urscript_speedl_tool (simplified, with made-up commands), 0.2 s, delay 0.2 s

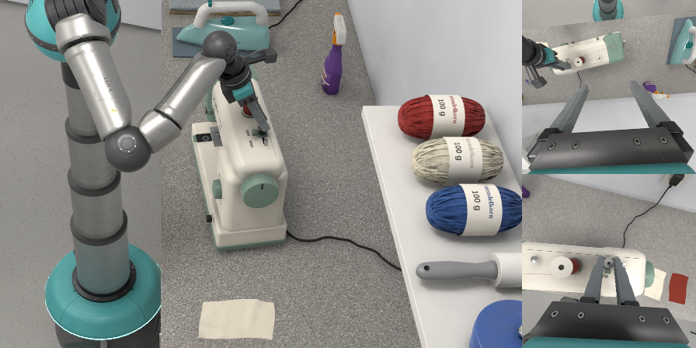R 95 1149 1306, 45 89 9, 21 -1 -98, 18. L 77 901 1503, 0 100 0, -9 0 100, 80. Camera 1472, 6 71 70, 100 -8 0

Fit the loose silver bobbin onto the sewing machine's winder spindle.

right: speedl(in_tool([-0.004, 0.001, 0.006, 0.00, 0.00, 0.00]), a=5)
right: rq_move(255)
left: speedl(in_tool([0.000, 0.000, 0.000, 0.00, 0.00, 0.00]), a=5)
left: rq_move(0)
